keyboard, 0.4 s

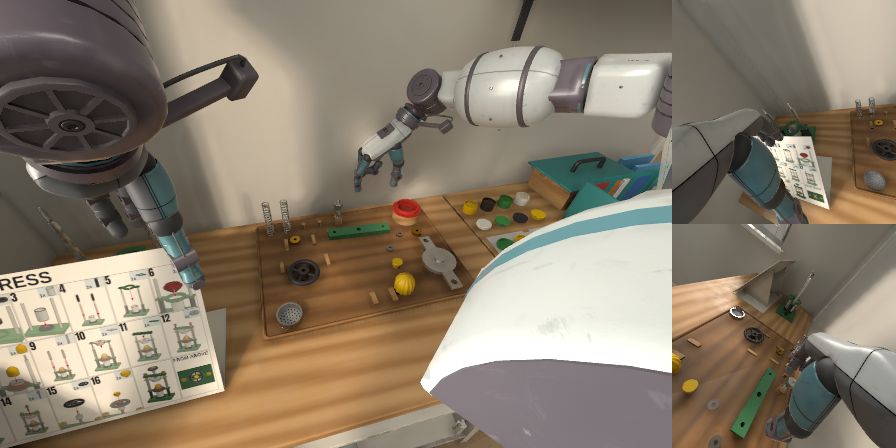R 109 460 684, -1 100 3, -97 0 -25, 53, tips 21 8 154, 21 109 154, 8 54 93. L -209 251 248, 0 100 0, 78 0 -62, 119, tips 22 14 152, 30 -130 154, 6 -130 154. Base. Head -52 42. Camera 637, 0 66 75, 100 0 0

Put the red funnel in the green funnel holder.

R> d84 f46 w40 k1 e9
